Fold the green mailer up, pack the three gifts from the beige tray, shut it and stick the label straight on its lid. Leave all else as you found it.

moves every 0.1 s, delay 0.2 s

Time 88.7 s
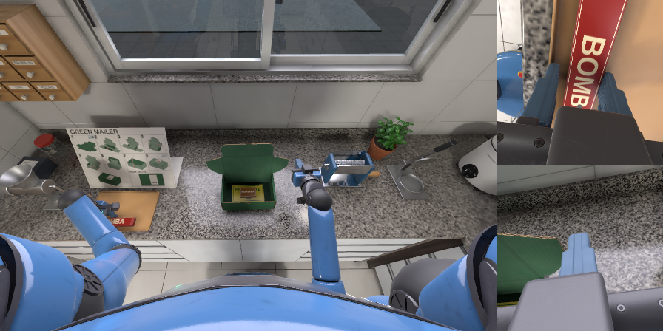C556 R551665366491537592600502509000e555655233 L352712316499600499498501600045e415646268 E499556

hold
L500504501501500500494
hold
L500504501501500500494
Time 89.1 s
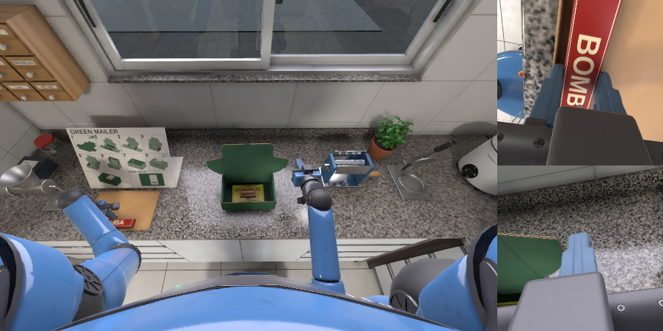C556 R551665366491537592600502509000e555655233 L352711316500600499498501600036e415646268 E499556

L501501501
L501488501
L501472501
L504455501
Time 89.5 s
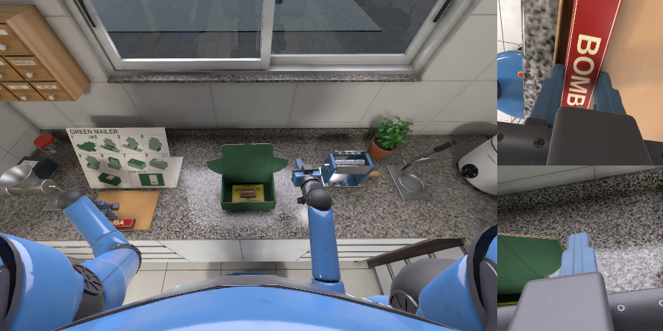C556 R552665366491537592600502509000e555655233 L352711316499600500498500600035e415646268 E499556

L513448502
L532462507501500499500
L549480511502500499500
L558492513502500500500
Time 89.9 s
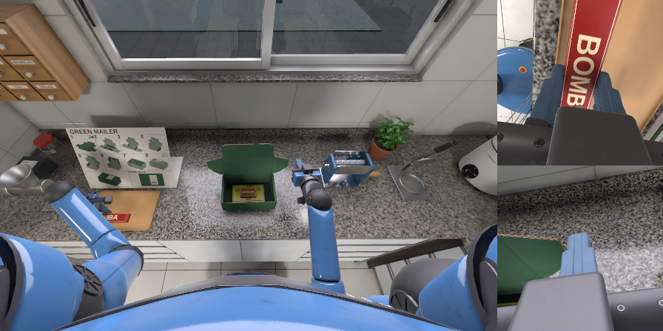C556 R552665366491537592600501509000e555655233 L355694316499600500498500600035e418647267 E499556

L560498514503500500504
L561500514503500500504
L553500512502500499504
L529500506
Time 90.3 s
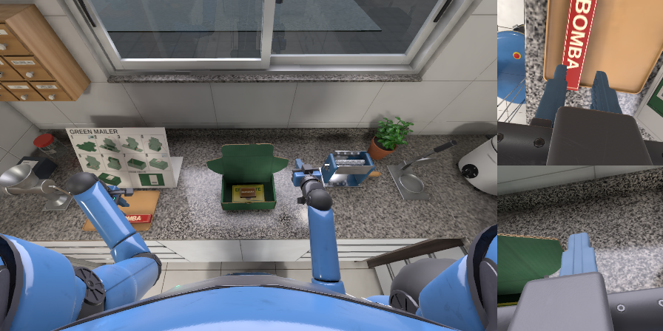C556 R552665366491537592600501509000e555655233 L379689322498600504498496600029e430652262 E499556

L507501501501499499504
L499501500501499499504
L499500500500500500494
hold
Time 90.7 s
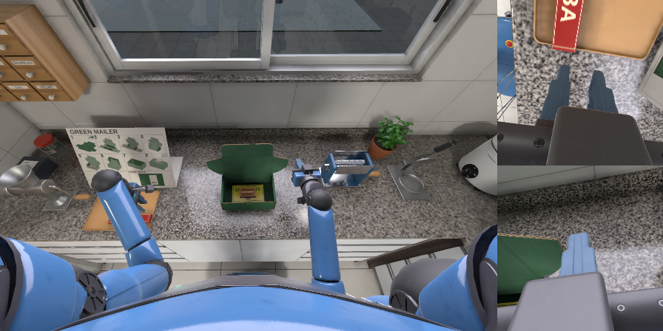C556 R551665366491537592600502509000e555655233 L392688325499600506498493600023e436653259 E499556

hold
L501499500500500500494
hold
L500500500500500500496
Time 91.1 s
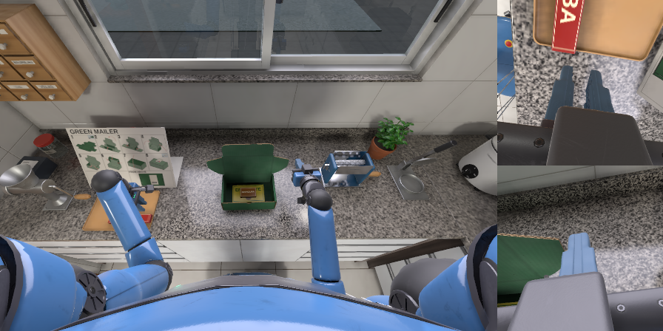C556 R552665366491537592600501509000e555655233 L393688325499600506498493600017e437653258 E499556

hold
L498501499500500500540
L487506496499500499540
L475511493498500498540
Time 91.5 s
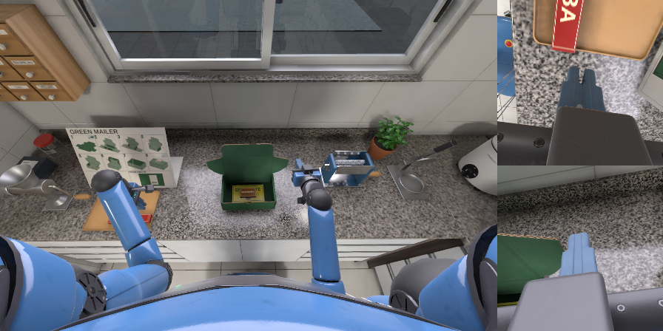C556 R552665366491537592600502509000e555655233 L393688325499600506498493600005e437653259 E499556

L468514493497500498540
L467515492497500498540
L468514492497501498530
L470513492498501498500
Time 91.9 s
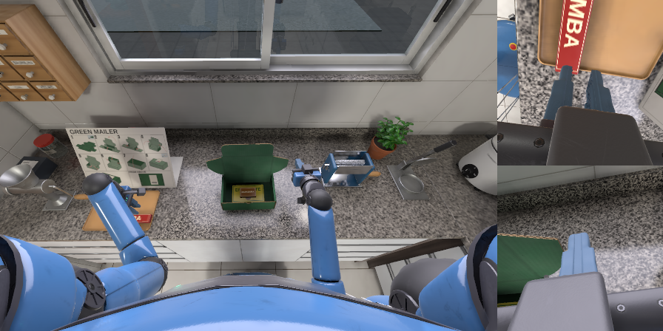C556 R552665366491537592600502509000e555655233 L383693323501600504498496600026e432652261 E499556

L481508495499500499500
L494502498
hold
hold
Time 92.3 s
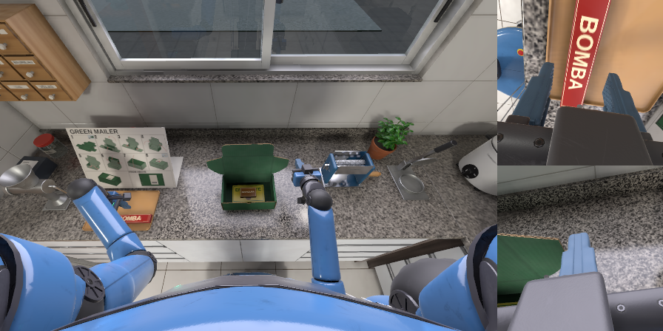C556 R552665366491537592600501509000e555655233 L372698320505600500498500600056e425650264 E499556

hold
hold
L499518501
L498535501499500499500
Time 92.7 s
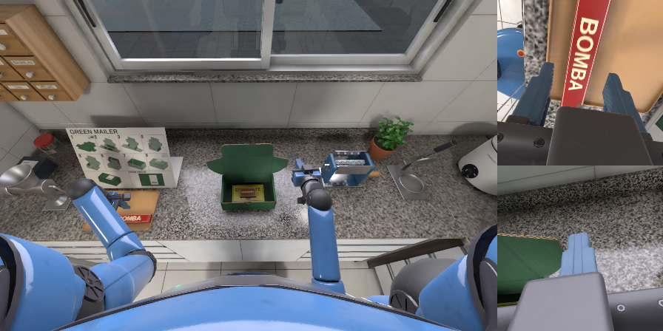C556 R552665366491537592600502509000e555655233 L371698320504600500498500600056e425650264 E499556

L499532500
L499519500500500500494
L500509500
hold
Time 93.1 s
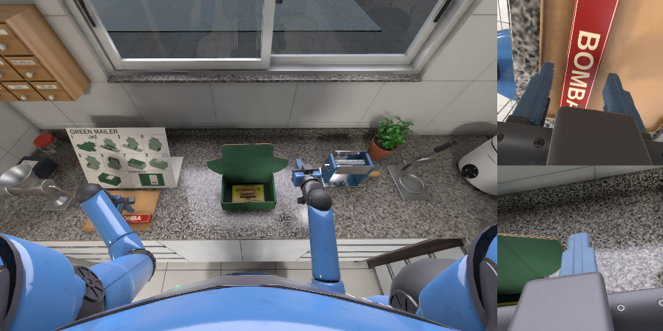C556 R552665366491537592600501509000e555655233 L371709320506600499498501600056e425650265 E499556

L501500500
L501500500500500501494
hold
L500500500500500500494
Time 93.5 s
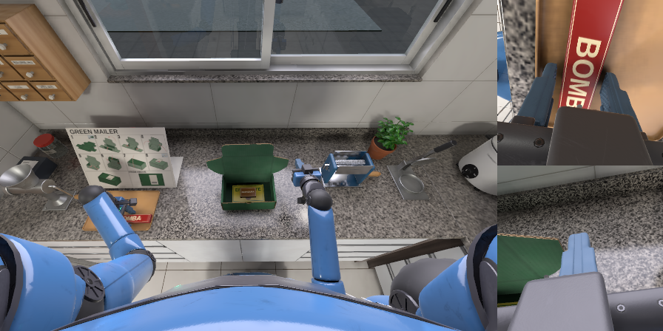C556 R552665366491537592600502509000e555655233 L371712320505600500498501600050e425650265 E499556

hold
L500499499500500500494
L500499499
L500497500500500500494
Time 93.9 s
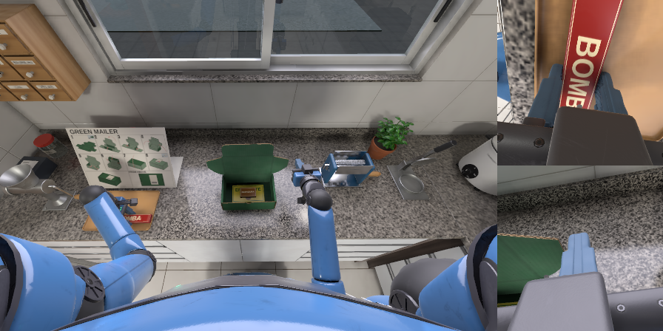C556 R552665366491537592600502509000e555655233 L371712320505600500498501600038e425650264 E499556

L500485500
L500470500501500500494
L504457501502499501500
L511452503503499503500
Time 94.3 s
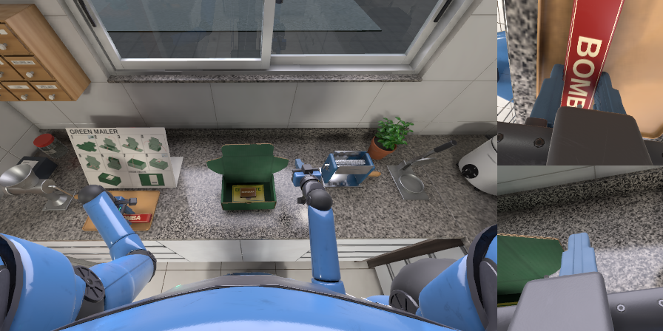C556 R552665366491537592600501509000e555655233 L371710320505600499498501600035e425650264 E499556

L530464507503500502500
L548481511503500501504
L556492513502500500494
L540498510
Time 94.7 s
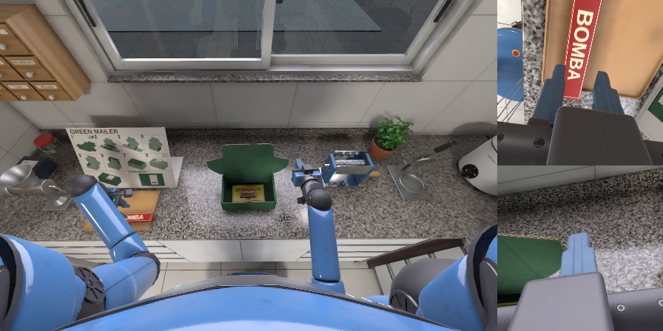C556 R552665366491537592600501509000e555655233 L377691322501600504497496600029e429651263 E499556

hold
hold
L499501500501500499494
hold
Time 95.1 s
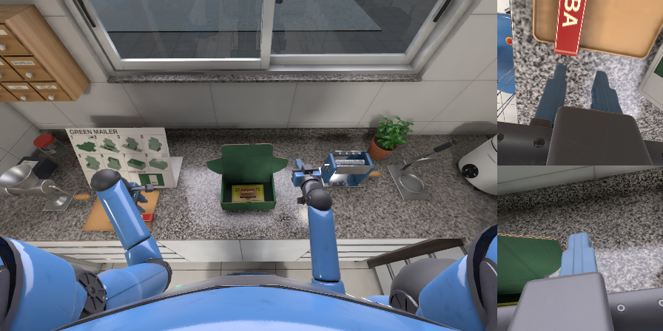C556 R551665366491537592600502509000e554655233 L393689326501600506497494600024e435653259 E499556

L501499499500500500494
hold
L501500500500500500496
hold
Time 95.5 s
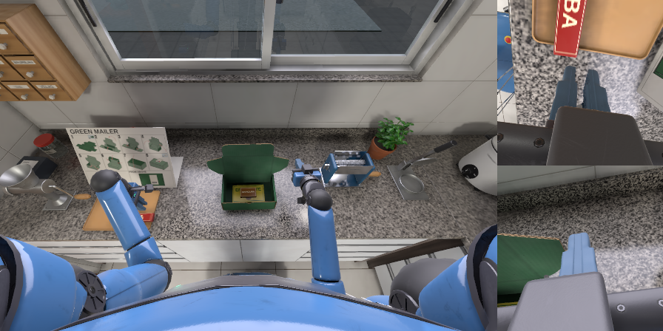C556 R552665366491537592600501509000e555655233 L393689326501600506497494600012e436653259 E499556

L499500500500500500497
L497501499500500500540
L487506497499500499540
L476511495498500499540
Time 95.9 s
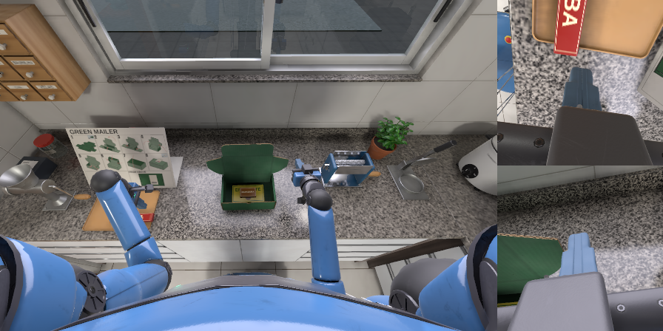C556 R552665366491537592600502509000e555655233 L393689326501600506497494600000e436653259 E499556

L471513493497500499540
L470514493497500499540
L470514493497500498540
L472512494498500499500
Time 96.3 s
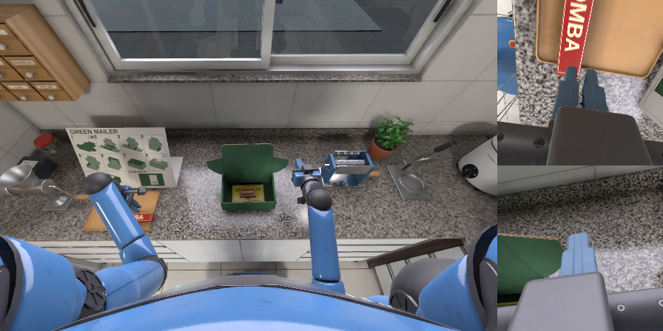C556 R552665366491537592600502509000e555655233 L384693324503600504497496600016e432652261 E499556

L483507496499500500500
hold
hold
hold
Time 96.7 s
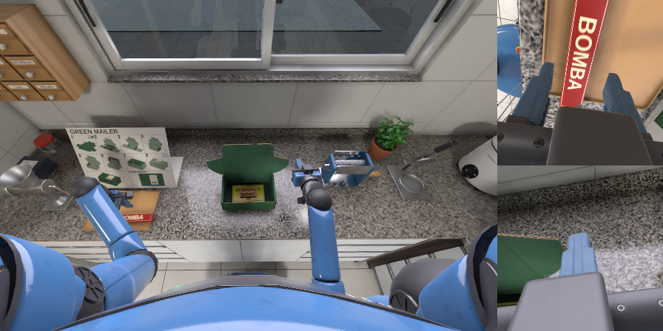C556 R552665366491537592600501509000e555655233 L373699321505600500497500600056e426650264 E499556

hold
hold
hold
hold
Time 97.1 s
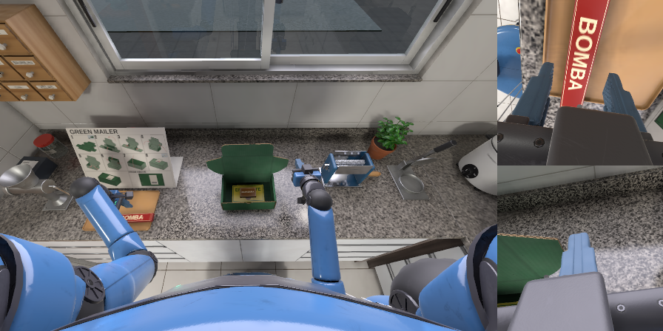C556 R552665366491537592600502509000e555655233 L373698321505600500497500600056e426650264 E499556

L499515500
L499528500500499500500
L499525499
L499517500
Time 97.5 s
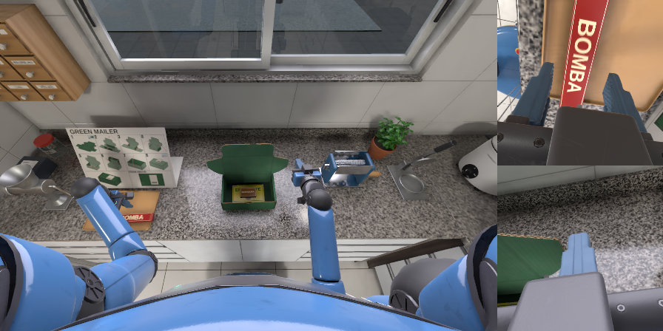C556 R552665366491537592600501509000e555655233 L373701321505600500497500600056e426650264 E499556

L500513500500500500500
L501511500
L501506500
L500501500
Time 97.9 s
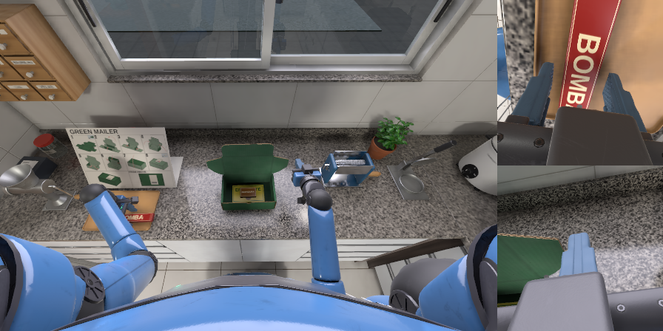C556 R552665366491537592600502509000e555655233 L373710321505600500496500600056e426650264 E499556

hold
L500500500500500500460
L500500500500500500460
L500500500500500500460
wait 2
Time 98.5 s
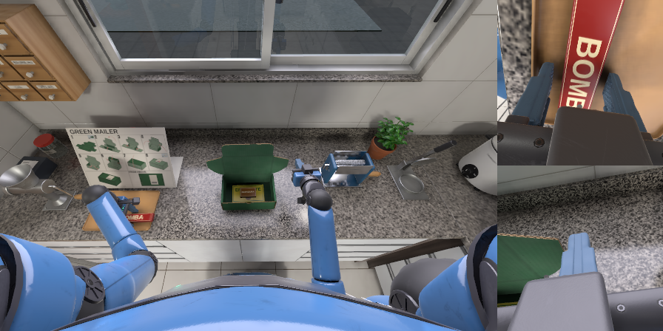C556 R552665366491537592600502509000e555655233 L373712321505600500496500600056e426650264 E499556

L500499499500500500460
hold
hold
hold
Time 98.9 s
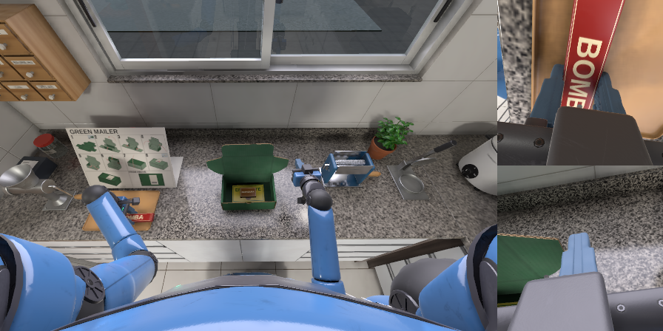C556 R552665366491537592600502509000e555655233 L373712321505600500496500600035e426650264 E499556

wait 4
L500485501
L501469501
L504457501502500502500
L510453502503500503500
L529464506503500502500
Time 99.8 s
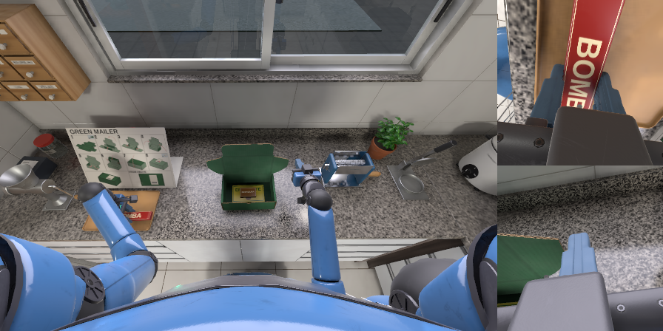C556 R552665366491537592600501509000e555655233 L373707321505600500496500600035e426650264 E499556

L546480510503500501500
L555492512502500500500
L557497513502500499500
L557499513502500499500
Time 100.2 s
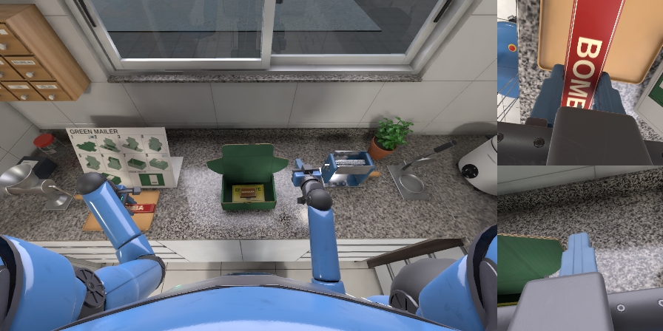C556 R552665366491537592600501509000e555655233 L385690324501600505497495600035e433652261 E499556

L557500513502500499500
L557500513502500499500
L557500513502500499500
L557500513502500499500
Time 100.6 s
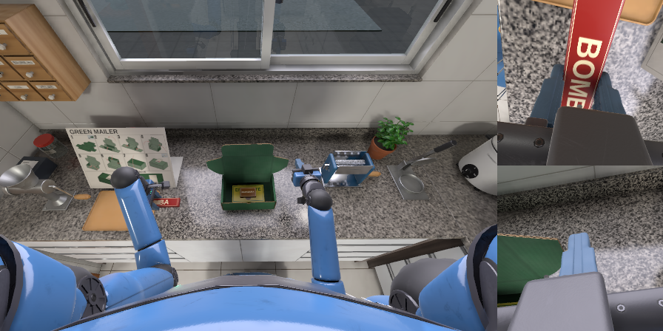C556 R552665366491537592600501509000e555655233 L410689330501600508496492600035e441654256 E499556

L558500513
L558500513
L557501513500500500500
L556501513
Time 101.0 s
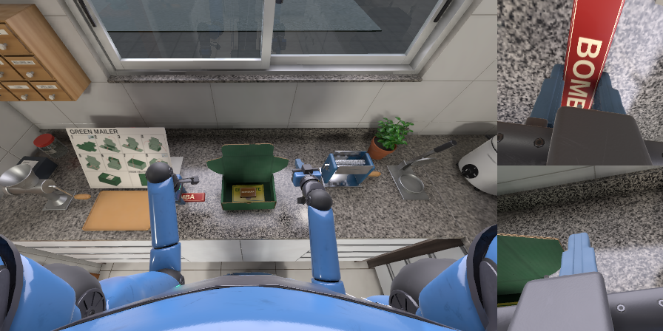C556 R552665366491537592600501509000e555655233 L435688336501599510496490599035e446655254 E499556

L557501513
L557501513499500499500
L557501513498500500500
L558501513
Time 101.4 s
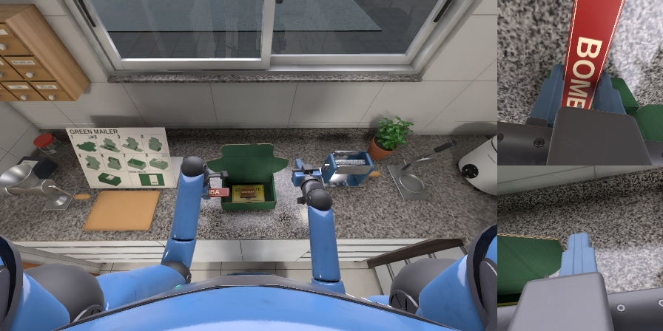C556 R552665366491537592600501509000e555655233 L460689341500599510497490599035e450654260 E499556

L558500513499499499500
L557500513499499499500
L553501512499500500500
L533500507
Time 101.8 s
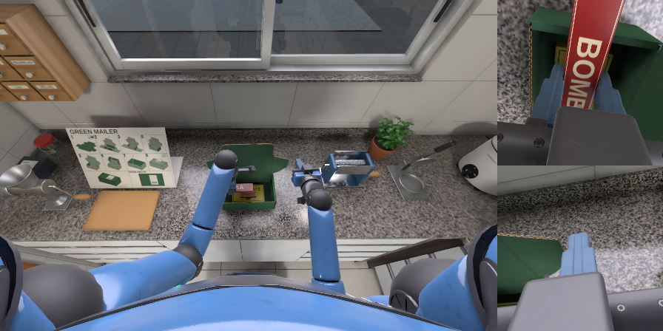C556 R552665366491538592600501509000e555655233 L486689347500600508496492600035e458651270 E499556

L511500502
hold
hold
hold
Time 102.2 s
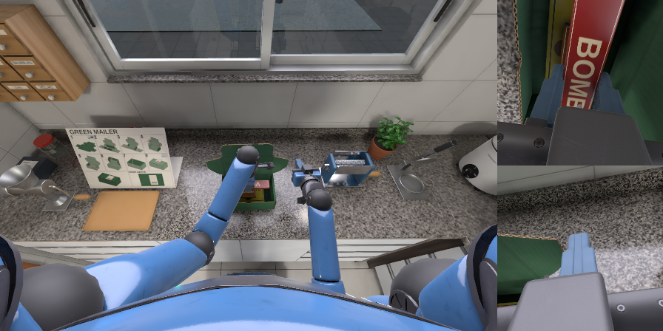C556 R551665366491538592600502509000e555655233 L500689350500600507496493600035e464647277 E499556

hold
hold
L501499501
hold
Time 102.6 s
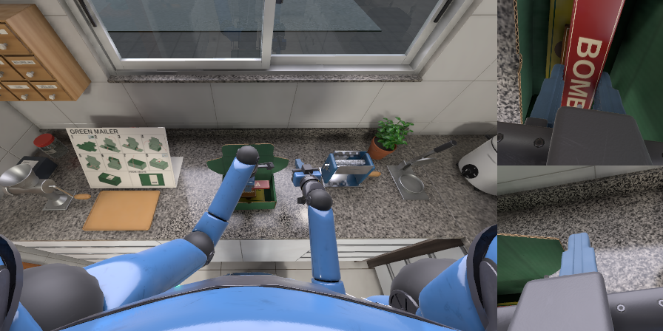C556 R552665366491537592600501509000e555655233 L500689351500600507496493600035e465647277 E499556

hold
hold
L500520500497500500500
L500538501494500500500
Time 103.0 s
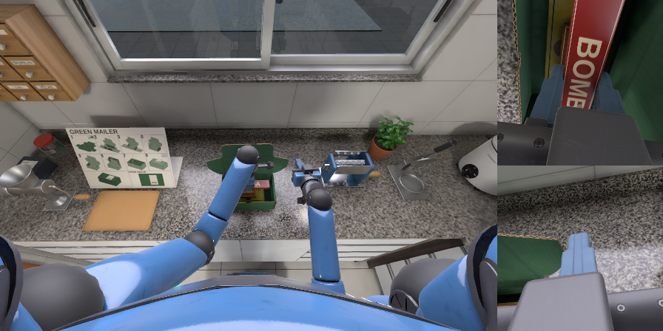C556 R552665366491537592600502509000e555655233 L500689351500600507496493600035e465647277 E499556

L500535502495500499500
L500523501498500499500
L500511500
L500503499500500500500
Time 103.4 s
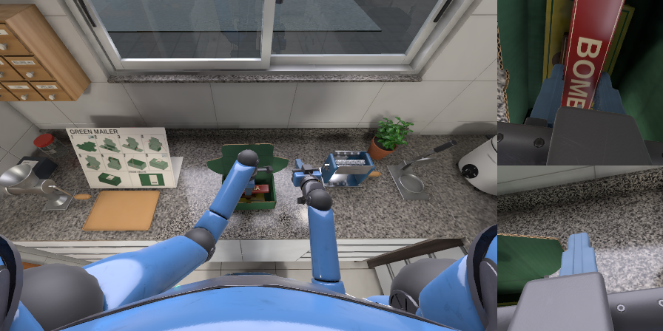C556 R552665366491537592600502509000e555655233 L500701351500600500496500600035e465646279 E499556

hold
hold
L500500500500500500513
hold
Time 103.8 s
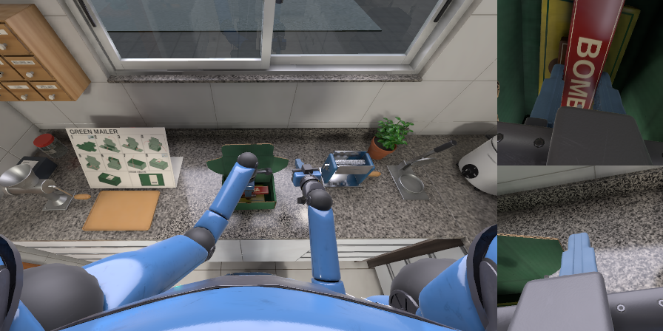C556 R552665366491537592600501509000e555655233 L500704351500600500496500600035e465646279 E499556

hold
hold
hold
hold
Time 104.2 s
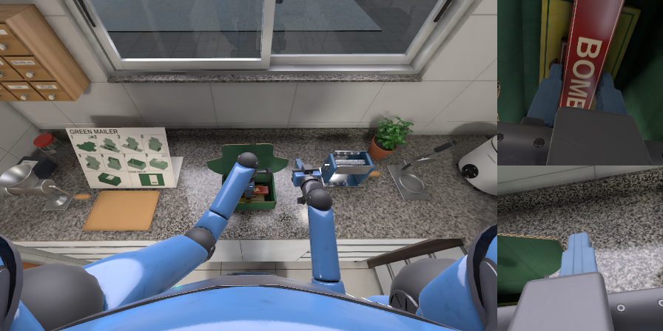C556 R552665366491537592600502509000e555655233 L500704351500600500496500600046e465646279 E499556

L500495500
L500474499503500500500
L498455497507501501460
L490458493511507506460
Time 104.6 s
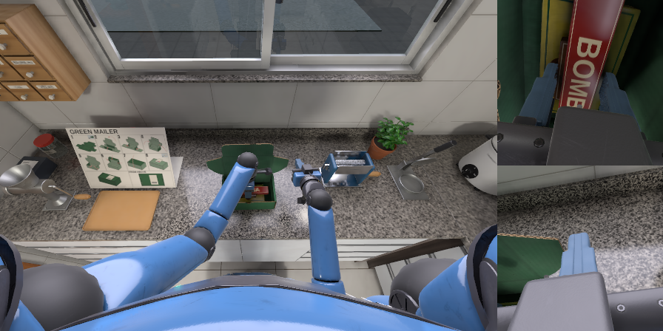C556 R552665366491537592600502509000e555655233 L500704351500600500496500600048e465646279 E499556

L481470489513514510460
R499499499 L476480487512518513500
L474487487512519515466
L474490488513520515500
